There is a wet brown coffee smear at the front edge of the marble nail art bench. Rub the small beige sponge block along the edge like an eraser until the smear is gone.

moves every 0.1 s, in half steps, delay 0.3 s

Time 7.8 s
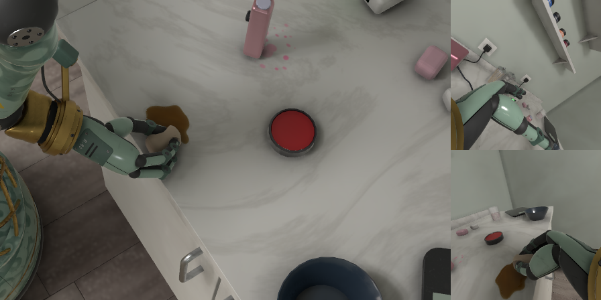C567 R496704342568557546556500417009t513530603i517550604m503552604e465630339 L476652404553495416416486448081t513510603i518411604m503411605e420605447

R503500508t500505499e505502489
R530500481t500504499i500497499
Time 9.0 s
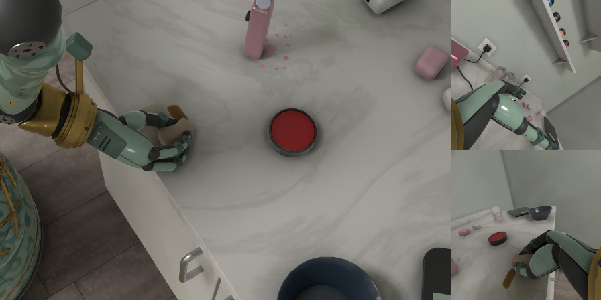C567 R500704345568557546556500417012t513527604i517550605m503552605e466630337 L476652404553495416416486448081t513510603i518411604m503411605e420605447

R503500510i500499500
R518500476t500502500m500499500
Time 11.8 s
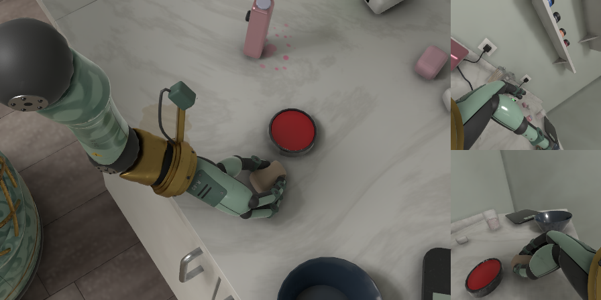C567 R530704328568557546556500417019t513523605i518554606m503555606e470630323 L476652404553495416416486448081t513510603i518411604m503411605e420605448

Rt500497500i500502500m500502500
hold
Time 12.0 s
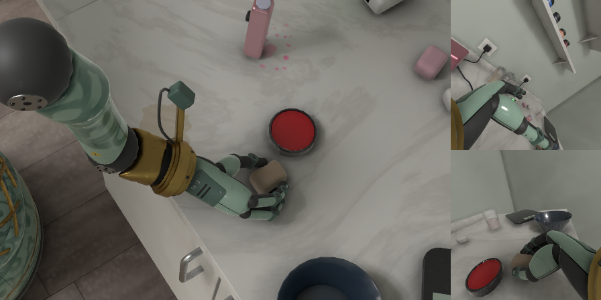C567 R530704328568557546556500417032t512517605i518562605m503562605e470630323 L476652404553495416416486448081t513510603i518411604m503411605e420605448

hold
Rt500501500
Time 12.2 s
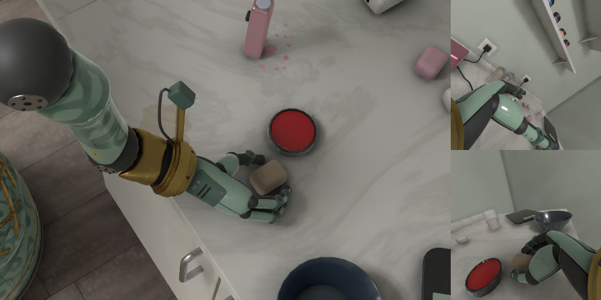C567 R530704328568557546556500417037t513514604i518564605m503564605e470630323 L476652404553495416416486448081t513510603i518411604m503411605e420605448

hold
hold
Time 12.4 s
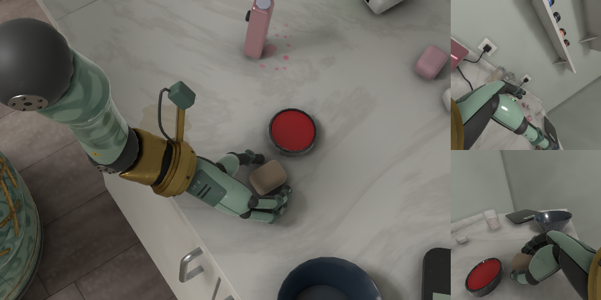C567 R530704328568557546556500417038t512514605i518564605m503564605e470630323 L476652404553495416416486448081t513510603i518411604m503411605e420605448

R491486493t500492500i500508500m500508500
R481472486t500484500i500516500m500516500e502468500
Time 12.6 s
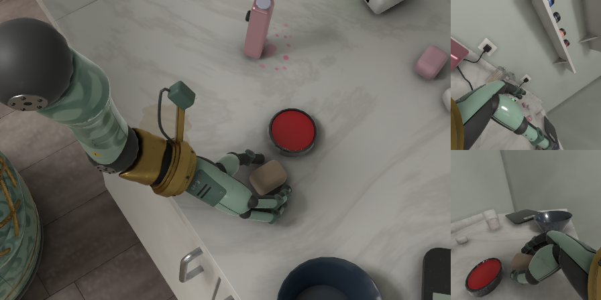C567 R530704328568557546556500417037t513514605i518564605m503564605e470630323 L476652404553495416416486448081t513510603i518411604m503411605e420605448

R470454479500500502500t500483500i500516500m500516500
R461438474498500502500
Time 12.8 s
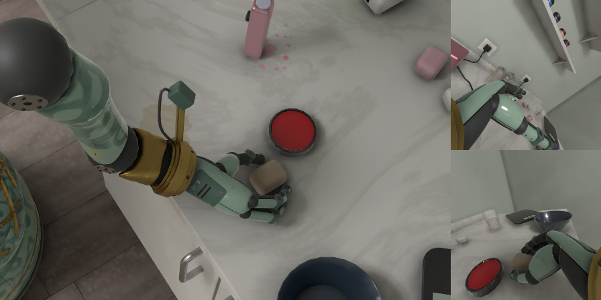C567 R529703328568557546556500417039t513514605i518565606m503566605e470628322 L476652404553495416416486448081t513510603i518411604m503411605e420605448

R455428470496502504500
R455426472496500504500
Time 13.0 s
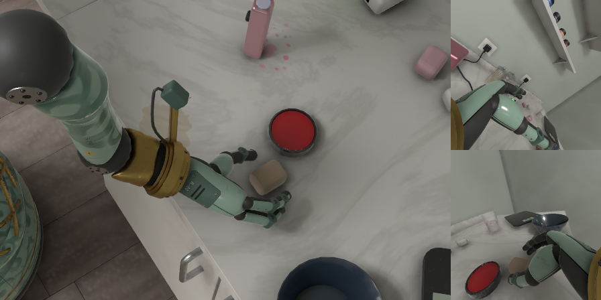C567 R526698326567558546556500417063t512502605i518578606m503577606e470622322 L476652404553495415416486448081t513510603i518411604m503411605e420605448

R466442477498500504500
R478464484498500502500
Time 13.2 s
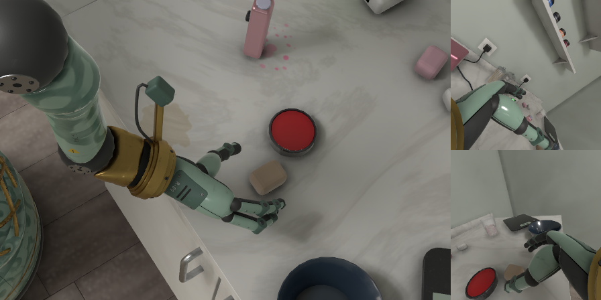C567 R521690322567560545556500417072t512497605i518581606m503581606e470613320 L476652404553495415416486448081t513510603i518411604m503411605e420605448

R489484491
hold
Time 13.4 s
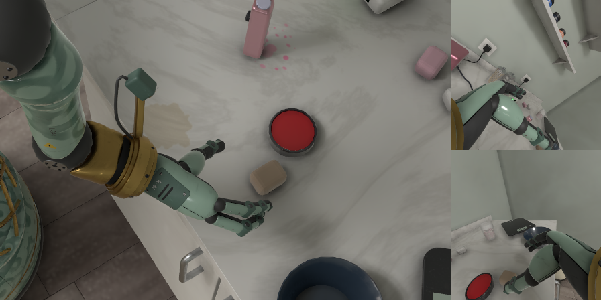C567 R517683320565561545556501417072t512496605i518581606m503581605e468606317 L475652404553495415416487448081t513510603i518411604m503411605e420606448

hold
hold
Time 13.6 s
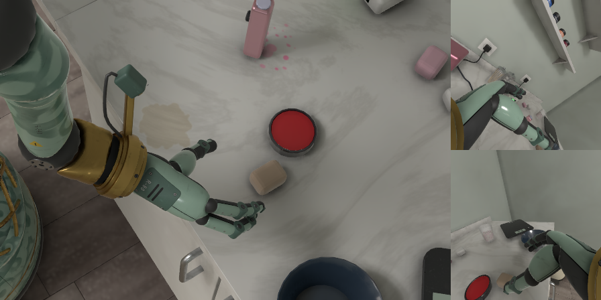C567 R516681319565561544556500417072t512496605i518581606m503581605e467603317 L475652404553495416416486448081t513510603i518411604m503411605e420606448

R498498500
hold
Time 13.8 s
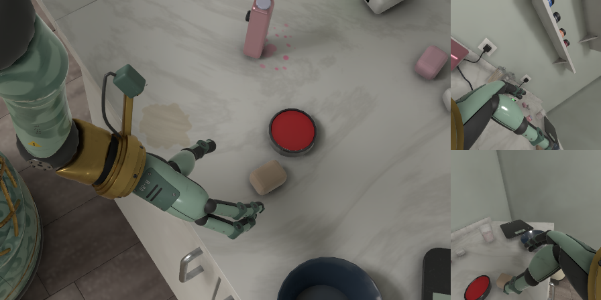C567 R516681319565561544556500417072t512496605i518581606m503581605e467603317 L476652404553495416416486448081t513510603i518411604m503411605e420606448

hold
hold
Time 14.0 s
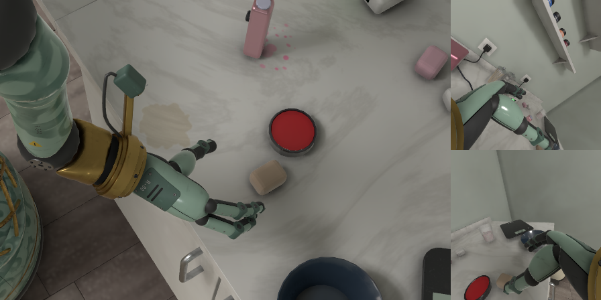C567 R516681319565561544556500417072t512496605i518581606m503581605e467603317 L476652404553495416416486448081t513510603i518411604m503411605e420605448

hold
hold
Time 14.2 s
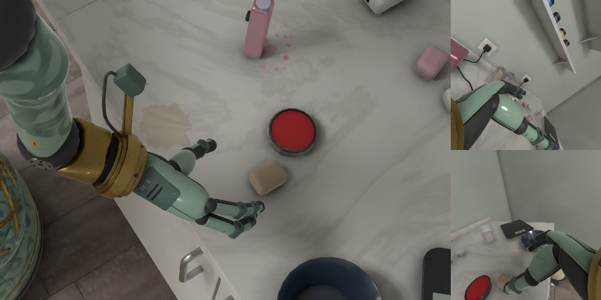C567 R516681319565561544556500417072t512496605i518581606m503581605e467603317 L476652404553495416416486448081t513510603i518411604m503411605e420605448

hold
hold
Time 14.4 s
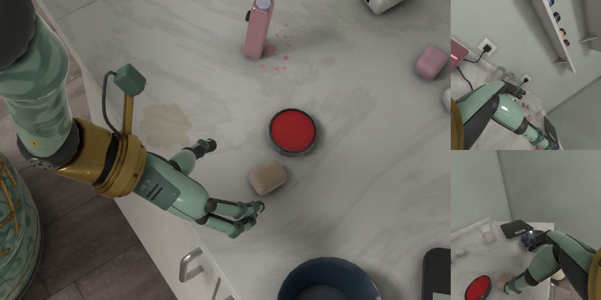C567 R516681319565561544556500417072t512496605i518581606m503581605e467603317 L476652404553495416416486448081t513510603i518411604m503411605e420605448

hold
hold
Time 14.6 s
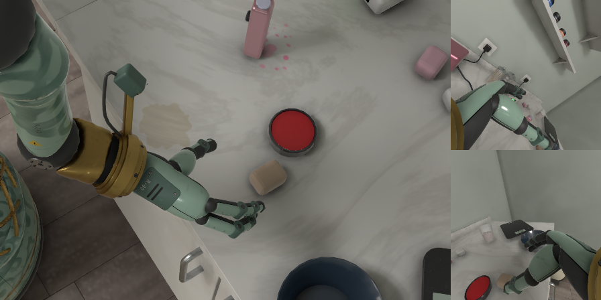C567 R516681319565561544556500417072t512496605i518581606m503581605e467603317 L476652404553495416416486448081t513510603i518411604m503411605e420605448

hold
hold
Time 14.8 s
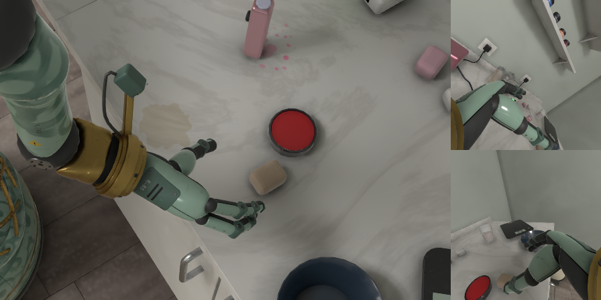C567 R516681319565561544556500417072t512496605i518581606m503581605e467603317 L476652404553495416416486448081t513510603i518411604m503411605e420605448

hold
hold
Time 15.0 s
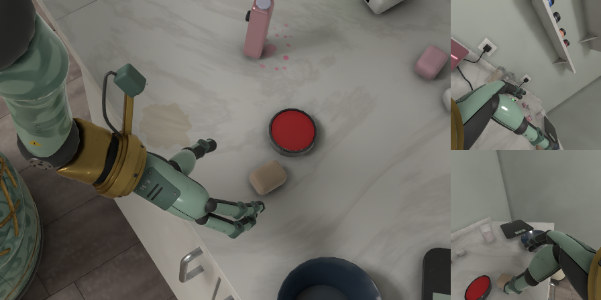C567 R516681319565561544556500417072t512496605i518581606m503581605e467603317 L476652404553495416416486448081t513510603i518411604m503411605e420605448

done
